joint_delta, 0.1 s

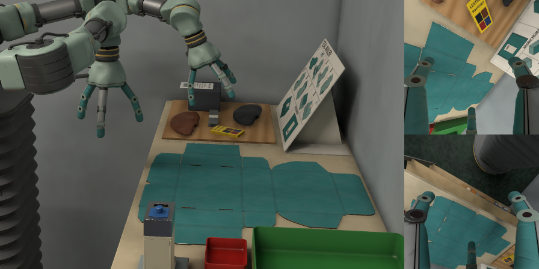R joints 99 27 -83 109 -121 120 132, 444 -88 197, 0 0 -100, 0 100 0, 142, tips 0 -82 147, 71 41 147, -71 41 147. L joints 105 32 -108 71 -113 78 77, 701 249 184, 42 0 -91, 47 85 22, 142, tips 0 82 147, 71 -41 147, -71 -41 147. Torso joints 316. Base. Camera 724 -1578 707, -3 94 -34, 100 5 3

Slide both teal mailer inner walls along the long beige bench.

R506512476473476474443500t500503501i497498501m503498502 L469450510376533494420500t500497501i496503501m504502502 B500500500
